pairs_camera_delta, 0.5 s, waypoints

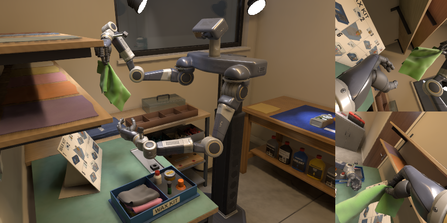R -327 -260 1252, 1 100 6, -8 6 -99, 0, tips 16 34 126, 18 50 125, 6 46 125, -10 43 56, -22 42 51. L -214 48 1255, -8 -66 75, 99 -12 0, 34, tips 15 -22 124, 24 -71 125, 6 -71 125, -9 -40 66, -21 -39 60. Base. Camera 1576, -3 -94 -35

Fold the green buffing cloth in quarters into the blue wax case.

R: position x=+0 y=+0 z=+0 thumb thumb_x=+2 thumb_y=+29 thumb_z=-11 index index_x=+1 index_y=-15 index_z=-6 middle middle_x=-1 middle_y=-11 middle_z=-6 ring ring_x=+0 ring_y=+0 ring_z=+0 little little_x=+0 little_y=+0 little_z=+0 | L: position x=-14 y=-6 z=+8 rotation rx=+3.1 ry=+3.7 rz=-0.2 grip=-1 thumb thumb_x=+0 thumb_y=+0 thumb_z=+0 index index_x=+0 index_y=+1 index_z=+0 middle middle_x=+0 middle_y=+0 middle_z=+0 ring ring_x=+0 ring_y=+0 ring_z=-1 little little_x=+0 little_y=+0 little_z=+0 | base forward=+0 left=+0 turn_left=+0.0
